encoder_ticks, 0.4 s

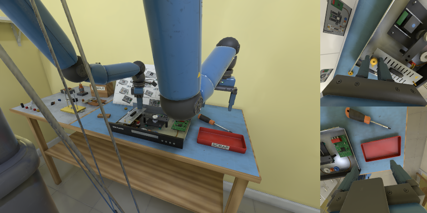R joints 18 7 109 0 -115 -18, 445 -331 180, 0 0 -100, 0 -100 0, 94. L joints -16 20 69 0 -89 129, 537 84 64, 0 0 -100, -92 -39 0, 26. Torso joints 793. Base. Camera -161 -307 436, 85 32 -43, 36 -93 1
2248,2124,3284,2048,738,1848,94,1865,2276,2835,2047,1031,3515,26,793,0,0,2048

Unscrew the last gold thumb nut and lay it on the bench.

2248,2124,3284,2048,738,1848,94,1864,2275,2838,2045,1031,2900,26,793,0,0,2048
